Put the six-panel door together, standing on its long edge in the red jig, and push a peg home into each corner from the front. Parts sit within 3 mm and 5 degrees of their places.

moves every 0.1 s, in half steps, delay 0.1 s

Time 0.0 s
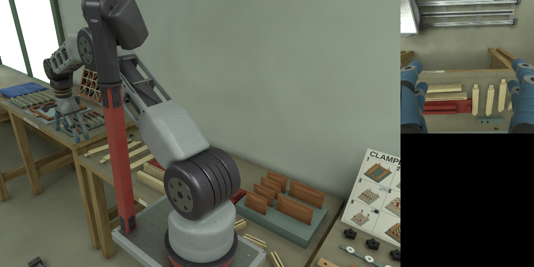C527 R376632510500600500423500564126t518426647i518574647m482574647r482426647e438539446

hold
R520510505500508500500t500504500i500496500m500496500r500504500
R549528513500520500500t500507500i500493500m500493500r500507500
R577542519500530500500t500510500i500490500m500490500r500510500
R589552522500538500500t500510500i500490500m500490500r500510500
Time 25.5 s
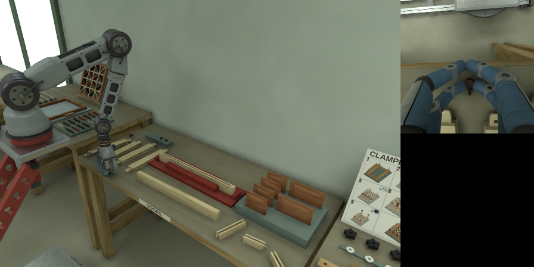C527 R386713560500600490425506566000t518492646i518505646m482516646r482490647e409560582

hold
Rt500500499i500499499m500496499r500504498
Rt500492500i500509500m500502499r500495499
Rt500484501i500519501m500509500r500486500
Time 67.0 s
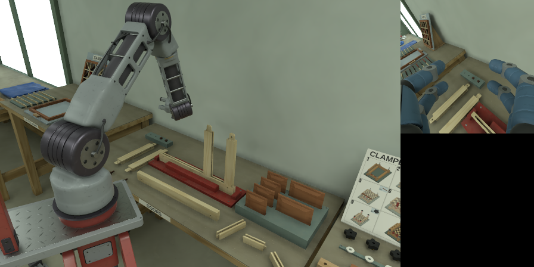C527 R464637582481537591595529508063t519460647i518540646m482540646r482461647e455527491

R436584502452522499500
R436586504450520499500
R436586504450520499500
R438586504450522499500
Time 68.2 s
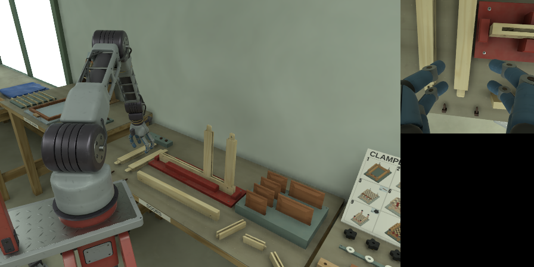C527 R427690583504599515581505442063t519460647i518540646m482540646r482461647e422554516

R486562501486508505500
R496536500
hold
hold
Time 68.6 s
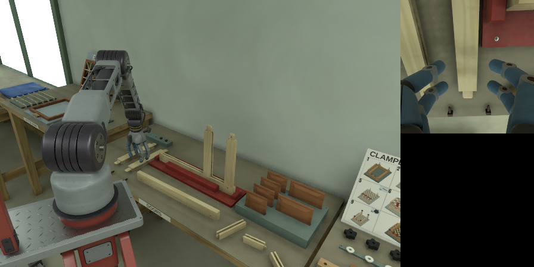C527 R422704583500600499576500435063t519460647i518540646m482540646r482461647e421569521

hold
R502514500t500501500i500499500m500499500r500501500
R502530500t500505500i500495500m500495500r500505500
R500542500
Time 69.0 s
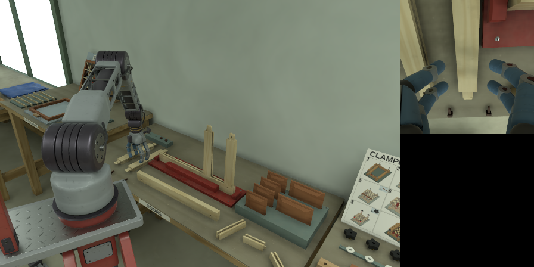C527 R422705583500600500576500435063t519461647i518540646m482540646r482461647e421572522

R500542500t500505500i500495500m500495500r500505500
R500534500t500505500i500495500m500495500r500505500
R500522500t500505500i500495500m500495500r500505500
Rt500505500i500495500m500495500r500505500
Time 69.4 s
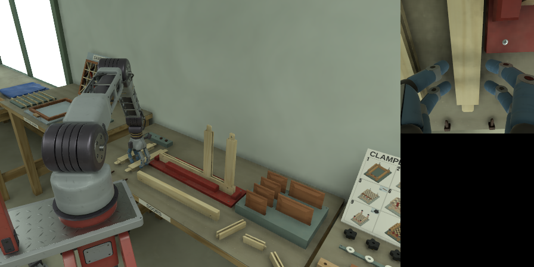C527 R422713583500600500576500435050t519468647i518533646m482534647r482467647e421578523

Rt500505500i500495500m500495500r500506500
R500500500t500505500i500495500m500495500r500506500
Rt500505500i500495500m500495500r500506500
Rt500505500i500495500m500495500r500506500
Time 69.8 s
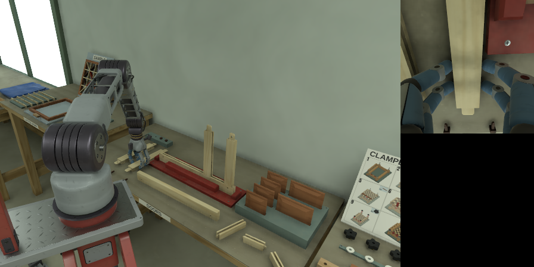C527 R422714583500600500576500435039t519473647i518528646m482528647r482473647e421578523

Rt500501500i500499500m500499500r500502500
Rt500511496i500484495m500484495r500516494
Rt500521492i500470488m500470488r500530487
R500494500t500527488i500461481m500461481r500539480
R502464498502502500500i500462482m500462482r500537482
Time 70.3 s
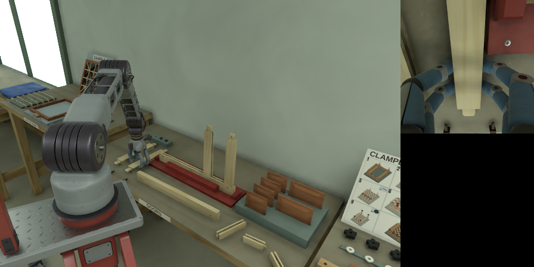C527 R422714583500600500576500435032t519477646i518525646m482525646r482477646e421578523

R508432497508502501500
R527422488524504502500
R544434475538508503500
R548452471540510499500
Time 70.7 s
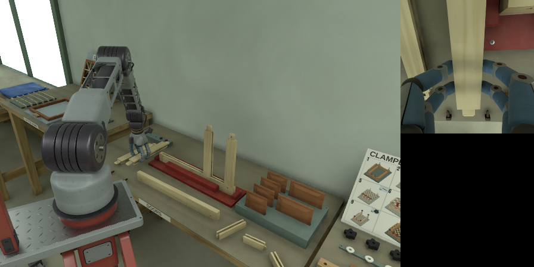C527 R427700581499599516574511433032t519477646i518525646m482525646r482477646e425559518

R542470477536508494500
R533480480534508494500
R542476475541508487500
R554472470546508477500
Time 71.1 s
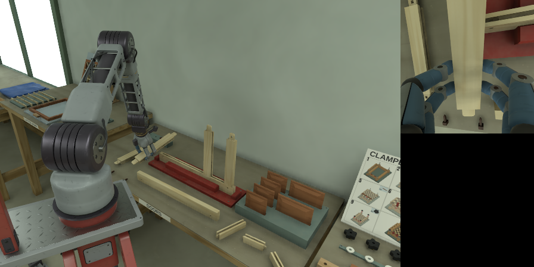C527 R435694576506591542571526434032t519477646i518525646m482525646r482477646e428550514

R562470466548510467500
R558472470547508463500
R556472470545506457500
R558472472541506455500
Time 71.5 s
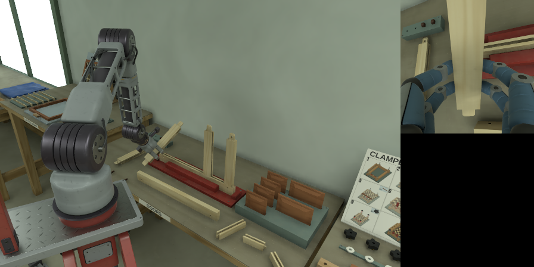C527 R447688571526571565574529439032t519477646i518525646m482525646r482477646e429549513

R554474472539506451500
R554476474536508448500
R552476473534510446500
R552476477532510446500
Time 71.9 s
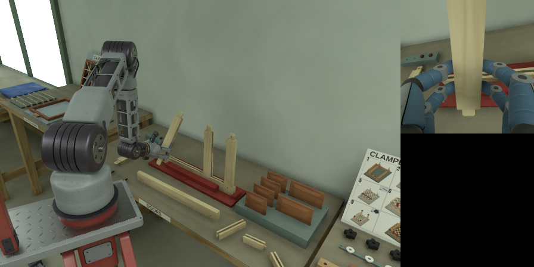C527 R460681565549538578579517441032t519477646i518525646m482525646r482477646e428560518

R557484488528512448500
R564492502525514454500
R557504520518510469500
R544514533509504487500
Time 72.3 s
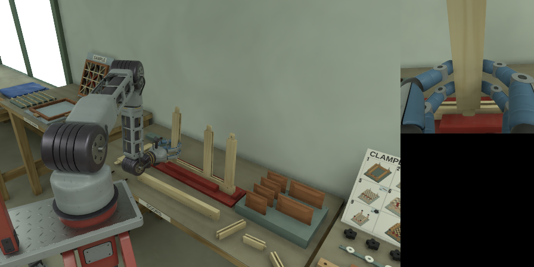C527 R474677564564502577577500436032t519477646i518525646m482525646r482477646e434581523

R526514528
R511506513500500500500
hold
hold
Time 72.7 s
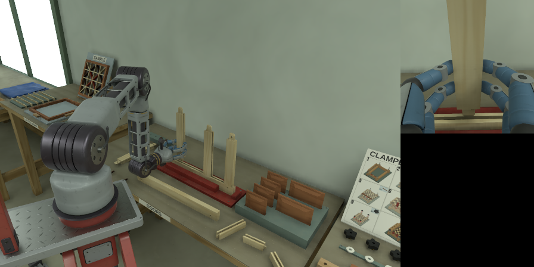C527 R477678567564500577577500436032t519477646i518525646m482525646r482477646e437584522

R498506502
R500512504500500498500
R500518504
R500522502
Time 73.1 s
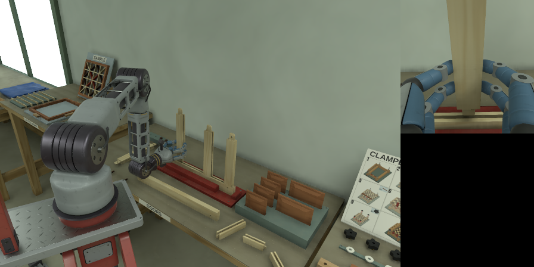C527 R477681568564500577577499436032t519477646i518525646m482525646r482477646e437587523

R498526500
R500530500
R500528500
R500524498
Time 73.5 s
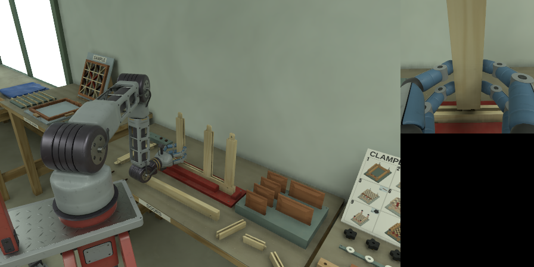C527 R477686568564499577577499436032t519477646i518525646m482525646r482477646e437591523

R500514500
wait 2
Rt500519492i500471488m500471488r500528488
Rt500507498i500489497m500490497r500510497
Rt500499500i500500501m500500501r500500501
Ri500501500m500501500r500499500
hold
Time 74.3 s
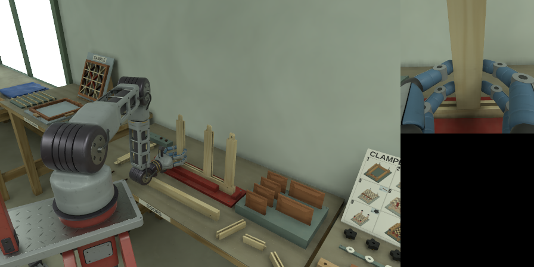C527 R477688568564500577577499436036t519475646i518527647m482527646r482475647e437594523

Rt500500499i500500499m500500499r500500499
Rt500498500i500502500m500502500r500498500
Rt500492500i500506500m500506500r500492500
Rt500488500i500510500m500511500r500488500
Rt500488500i500511500m500512500r500488500
Ri500507500m500507500
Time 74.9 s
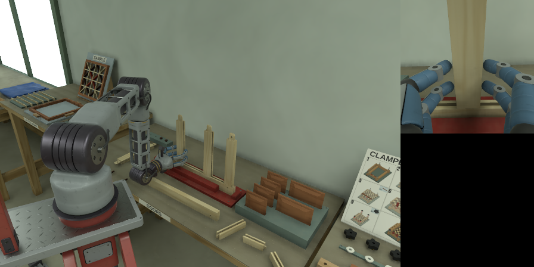C527 R477688568564500577577499436053t519465646i518535646m482535646r482466646e437594523

hold
R496500496
R483500481
R464500467498498504500
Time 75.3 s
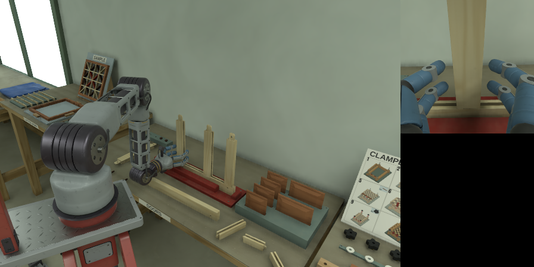C527 R477688568564500577577499436063t519460646i518540646m482540646r482461646e437594523

R443502478493492520500
R428502501485488537500
R428502525479488549500
R433504542474488552500
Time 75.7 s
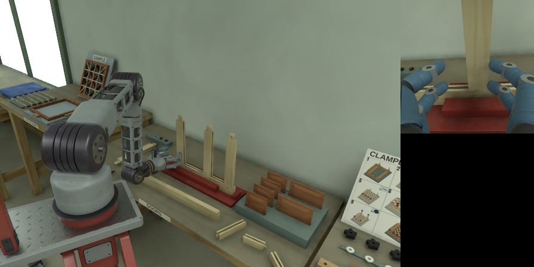C527 R464689565558516580580509440063t519460646i518540646m482540646r482461646e427582523

R438504550470488552500
R438504552468490552500
R436504554466490552500
R434506556463490550500
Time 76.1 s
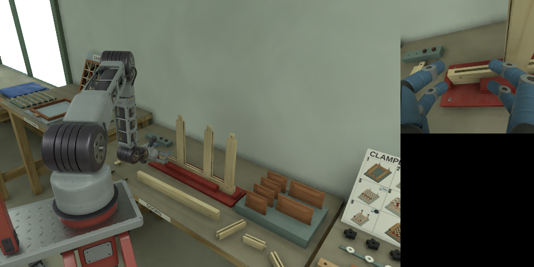C527 R452691574542547578578525443063t519460646i518540646m482540646r482461646e425567520

R436506556459490545500
R436506556457490539500
R436506554456490533500
R434506556456490529500
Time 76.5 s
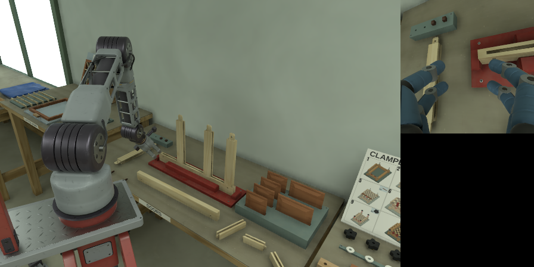C527 R437693586517576562572534439063t519460646i518540646m482540646r482461646e425556516

R436506554454490523500
R438508552453488515500
R438508552453488507500
R438510550456490503500
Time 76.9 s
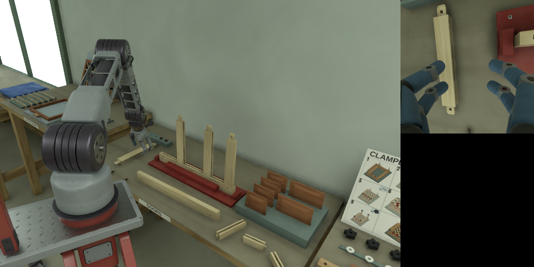C527 R422695598498595531572522435063t519460646i518540646m482540646r482461646e420564520

R449508543460492499500
R455510537466494496500
R466520528476496494500
R481538515486496495500
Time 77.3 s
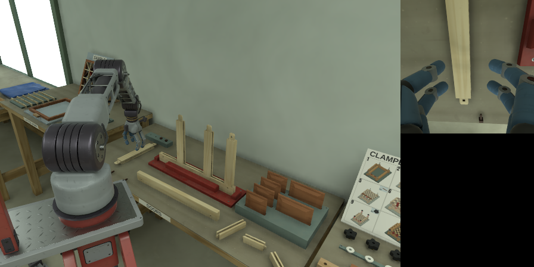C527 R412697605498600506576505435063t519460646i518540646m482540646r482461646e416581523

R494536506
R496520502
R498502502
hold
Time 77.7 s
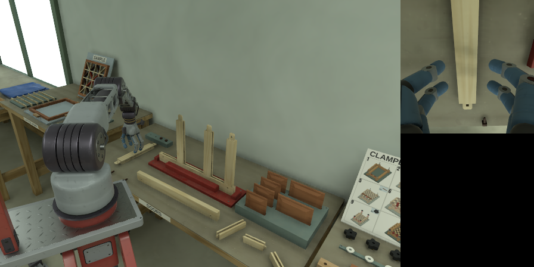C527 R410703607500600500577500436063t519460646i518540646m482540646r482461646e414595524

hold
hold
R502516502t500502500i500498500m500498500r500502500
R502532502t500505500i500495500m500495500r500505500
R500542500498500500500
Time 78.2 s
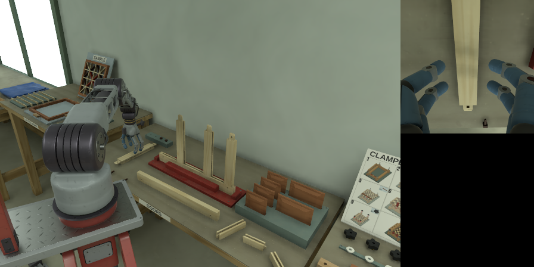C527 R410707607500600500577500436060t519462646i518538646m482538646r482462646e414598524

R500540500t500505500i500495500m500495500r500505500
R500534500t500504500i500495500m500495500r500505500
R500522500t500504500i500495500r500505500
Rt500504500i500495500m500495500r500505500
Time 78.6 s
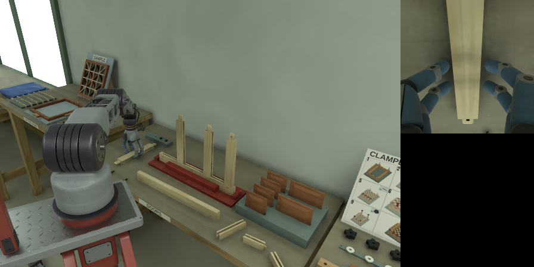C527 R410713607500600499577499436048t519468646i518532646m482532646r482468646e414607524

R500502502t500504500i500495500m500496500r500505500
Rt500504500i500495500m500496500r500505500
Rt500504500i500495500m500496500r500505500
Rt500504500i500496500m500496500r500505500
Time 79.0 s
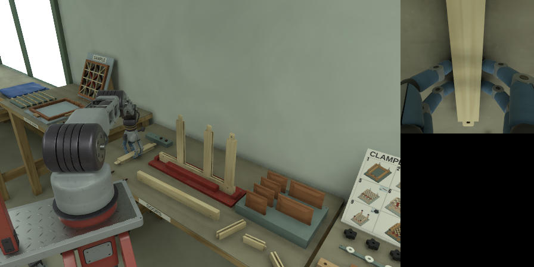C527 R410714607500600499577499436038t519473646i518527646m482528646r482473647e414608524

Rt500504500i500501500m500496500r500499500
Rt500504499i500492498m500493498r500508498
Rt500514496i500476492m500478493r500523492
R500494500t500523491i500463484m500465485r500536484
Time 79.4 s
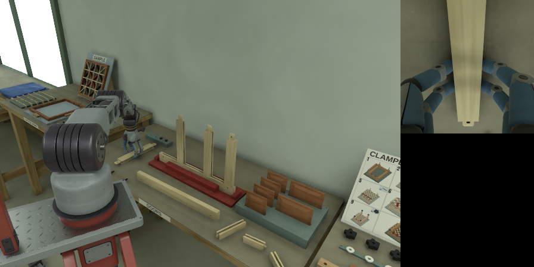C527 R410714607500600499577499436035t519475646i518525646m482525646r482475646e414608524

R500466498502502500500t500526489i500462482m500463483r500538482
R504436498506502502500i500464483m500465484
R513428493514502505500
R521440483522502507500
